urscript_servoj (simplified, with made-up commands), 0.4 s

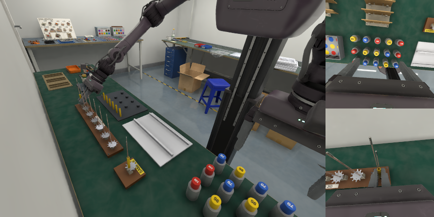R joints 15 61 -50 64 -5 1 -108, 543 -510 38, 72 -1 -69, -1 -100 0, 8. L joints 100 56 -116 116 -72 -3 149, 404 242 216, 0 0 -100, 0 -100 0, 110. Torso joints 873. Base. Camera 673 229 430, -57 -61 -54, -75 65 6
right: servoj([0.2639, 1.0630, -0.8741, 1.1237, -0.0801, 0.0135, -1.8853])
right: rq_move(238)
left: servoj([1.7392, 0.9707, -2.0195, 2.0206, -1.2516, -0.0455, 2.5921])
left: rq_move(0)
set_torso([0.873])
set_base([0.000, 0.000, 0.0000])

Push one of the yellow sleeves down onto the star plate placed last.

right: servoj([0.2749, 1.0969, -0.8755, 1.1772, -0.1398, -0.0312, -1.8654])
right: rq_move(212)
left: servoj([1.7437, 0.9804, -2.0189, 2.0304, -1.2543, -0.0462, 2.5922])
set_base([0.000, 0.000, 0.0001])
